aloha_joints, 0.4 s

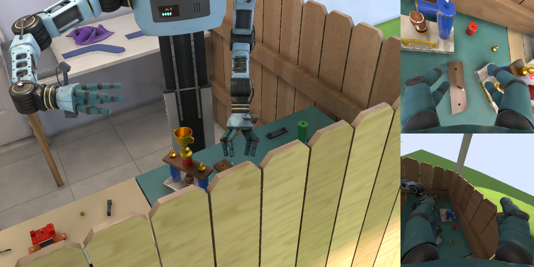R joints 65 64 -73 76 -10 70 153, 541 -226 497, 16 99 -7, 93 -12 35, 112, tips 19 -66 131, 19 66 131, -19 66 131, -19 -66 131. L joints -22 0 -13 111 -3 -52 125, 422 128 140, 59 -15 -79, 26 -89 37, 68, tips 19 43 131, 19 -42 131, -19 -42 131, -19 42 131. Torso joints 901. Base. Camera 1414 -75 1035, -78 6 -62, 14 99 -8
[-0.378, 0.002, -0.235, 1.934, -0.061, -0.906, 2.176, 0.61, 0.019, 0.043, 0.131, 0.019, -0.042, 0.131, -0.019, -0.042, 0.131, -0.019, 0.042, 0.131, 1.141, 1.121, -1.269, 1.325, -0.182, 1.220, 2.670, 1.00, 0.019, -0.066, 0.131, 0.019, 0.066, 0.131, -0.019, 0.066, 0.131, -0.019, -0.066, 0.131, 0.901, 0.000, 0.000, 0.000]

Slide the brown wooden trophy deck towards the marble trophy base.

[-0.121, -0.145, -0.246, 1.735, -0.153, -1.488, 2.203, 0.61, 0.019, 0.043, 0.131, 0.019, -0.043, 0.131, -0.019, -0.041, 0.131, -0.019, 0.041, 0.131, 1.142, 1.121, -1.270, 1.326, -0.184, 1.218, 2.672, 1.00, 0.019, -0.066, 0.131, 0.019, 0.066, 0.131, -0.019, 0.066, 0.131, -0.019, -0.066, 0.131, 0.901, 0.000, 0.000, 0.000]
